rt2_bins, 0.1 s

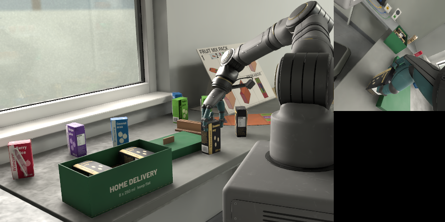R 350 -317 85, 0 0 -100, 47 88 0, 35, tips 13 6 104, 13 70 105, 5 37 61. Base. Camera -9 795 408, 41 -89 -23, -91 -41 -4

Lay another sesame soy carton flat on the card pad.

0 128 128 135 129 130 126 195 128 128 128 128 128 128 128 128 127 128 128 128
